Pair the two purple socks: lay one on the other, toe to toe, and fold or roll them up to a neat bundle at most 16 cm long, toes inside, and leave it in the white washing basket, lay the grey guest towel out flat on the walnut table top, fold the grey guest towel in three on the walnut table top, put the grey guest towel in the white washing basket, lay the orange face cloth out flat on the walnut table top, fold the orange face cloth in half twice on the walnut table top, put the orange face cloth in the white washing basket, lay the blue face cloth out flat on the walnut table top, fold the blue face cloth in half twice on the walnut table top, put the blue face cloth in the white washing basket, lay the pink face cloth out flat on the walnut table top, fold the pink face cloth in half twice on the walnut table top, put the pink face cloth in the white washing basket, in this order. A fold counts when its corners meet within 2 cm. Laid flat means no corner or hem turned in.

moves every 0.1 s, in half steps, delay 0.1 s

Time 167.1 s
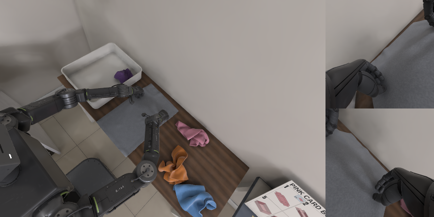C563 R532754360509599511562486577008t513528604i518549605m503549605r489550602l476551592e506693265 L494754397510599509425514435009t512472604i518450605m503450605r490450602l476448592e400706357

Rt501510497i500495498m500497499 Lt501489497i500505499m500503499
Rt501508498i500496499r500496500 Lt502487496i500506498m500504499
Rt500503500i500499500r500498500l501498500 Lt501493498r500502500l501502500
Rt499498500 Lt500499500i500501500m500501500r500502500
Rt499498500r500498500l500499500 Lt500502501i499500500l500501500
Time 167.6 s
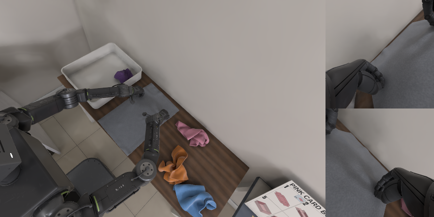C563 R532755361509599511562486577000t513535603i518546605m503547604r489544603l477545592e506693265 L494755398511599509425514435000t513462602i518454604m503453605r490456602l477454592e400706357

Rt499497501m500500501l500499500 Lt500503501l500501500
Rl500499500 Lt500504501r500501500l500501500
R498500496t500497501i500501500 L497498498t500504501i500499500
hold
Li501499501
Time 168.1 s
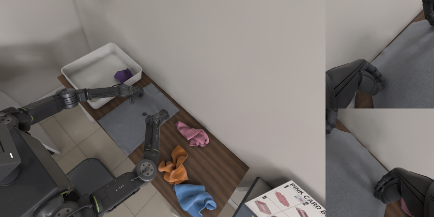C563 R532755361509599511562486577001t513533603i518547605m503547605r489542603l477544592e506693265 L494755398511599509425514435000t513466603i517453605m503453605r490457602l477455592e399706357

Lt500503502m500499501
Ri500500501 Lt500503501
hold
Lt500502501m500501500r500501500l500501500
R500500500
R502500501l500499500 L501500498
R505500504 L502500501l500501500
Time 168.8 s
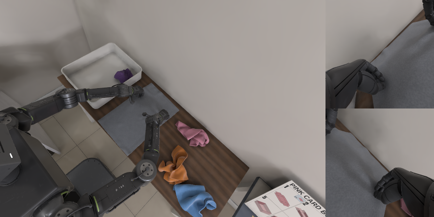C563 R532754361509599511562486577001t513533603i518546605m503547605r489542603l477544592e505693265 L494754398511599509425514435001t513466604i518453605m503454605r490458602l477456592e399706357

R505500506t500498501 L502500501i500501500r500501500
R505500506 L502500501t500501500
Rr500499500
hold
hold
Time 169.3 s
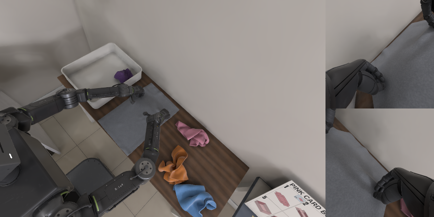C563 R533754362509599511562486577002t513531604i518546605m503547605r489541603l477543592e504693267 L494754398511599509425514435001t513468604i518453605m503454605r490459602l477457592e400706357

R500494500 L500494500
R498488499i500501500r500502500l500502500 L498488499t500501500i500499500m500499500r499498500l500498500
R498476496t500498500i500503500m500503500r500507500l499506500 L497474498t500503500i500497500m500497500r499493500l500495500
R495464494t500498500i500504500l500506500 L494464495m500497500r500491500l500494500
R493456490t500496500i500505500m500504500r500507499l500507500 L489456491t500504500i500496500m500495500l500493500
R489456484t500497500i500503500r500505500l500506500 L486458489m500497500r500495500l500494500
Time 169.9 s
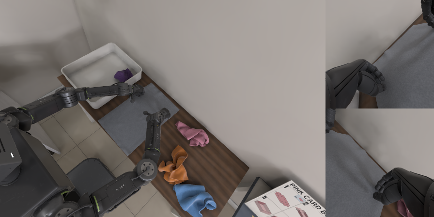C563 R533748361509599511562486577010t513528604i518551605m503550605r489549602l477551592e507691265 L493748398511599509425514435009t512471604i518450605m503449605r490450602l477450592e398705358

R484460472500496500500t500496500i500503500m500504500r500505500l500506500e526478470 L475460483500504500500t500504500i500496500m500496500r500496500l500494500
R476462459500490500500i500502500r500504500 L461462475500510500500r500496500
R462464441500484500500t500497500i500503500m500504500r500504500l501504500 L442464463500518500500t500504500i500496500m500497500r500496500l500496500
R450466424499478502500i500503500r500503500 L427464451500522500500m500497500r500497500l500497500
R440468411499474502500t500496500i500504500m500503500r500504500l500504500 L416468443499526502500t500504500i500497500m500496500r500497500l500496500
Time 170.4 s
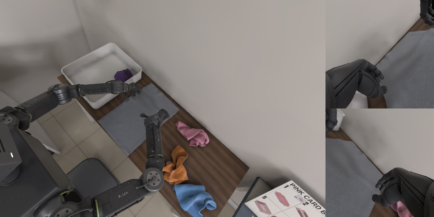C563 R526740350508599512554485583019t513524604i518555605m503555605r489556602l477557592e515687252 L483740391512599509419515443019t512476604i518445605m503445605r489444602l477443592e385705363

R435472407499470502500e534480407 L410472436499530502500i500497500r500497500e397488522
R432480408499470502500t500497500i500503500m500503500r500503500l500503500 L410480436499530502500t500503500m500497500r500497500l500497500
R434486412499472502500t500497500r500502500l500502500 L415486437497528500500t500503500i500497500r500497500l500497500
R438492420499476502500i500502500m500502500 L421494439497524500500
R441498426498478503500t500498500i500502500m500502500r500502500l500502500 L427498444496522502500t500502500m500498500l500498500
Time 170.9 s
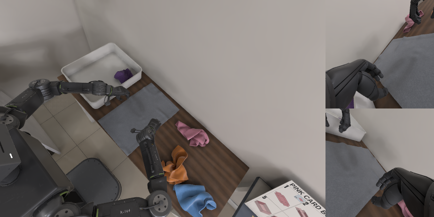C563 R513736332506599514537485591027t512520604i518559605m503559605r489559602l477561592e520684232 L466736378513599507410515459027t512480604i518441605m503441605r489440602l477439592e363703366

R442502430496480502500 L431502445498522503500r500499500
R443504433496480502500t500498500m500502500e503488450 L433504446498520503500t500502500i500499500r500499500l500499500
R444506434496480502500i500501500m500501500r500501500l500501500 L434506444498520503500
R444508434495480504500i500501500m500501500l500501500 L434508444498518506500i500499500m500499500r500499500l500499500
R444512434493482502500 L436512443498518506500
